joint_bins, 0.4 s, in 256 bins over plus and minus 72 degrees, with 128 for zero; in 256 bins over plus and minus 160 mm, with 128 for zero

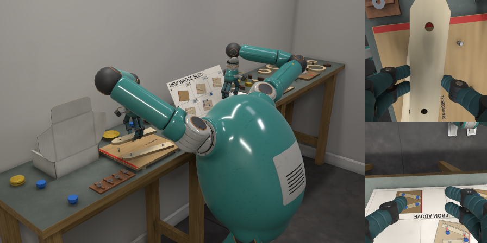R joints 136 119 -99 127 111 -99 -54, 318 -398 168, 0 0 -100, 0 100 0, 49, tips 0 -34 146, 12 32 147, -12 32 147. L joints 140 60 -113 107 -60 69 51, 457 131 117, -1 0 -100, 98 -18 -1, 36, tips 0 27 145, 12 -26 146, -12 -26 146. Torso joints 435. Base. Camera -727 1209 865, 59 -70 -40, -76 -64 0

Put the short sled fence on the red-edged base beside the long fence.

128 128 128 128 128 128 128 99 128 128 128 128 128 128 128 128 128 126 122 123 122 129 123 162 43 128 128 128 128 128 128 128 128 128 128 128 128 128
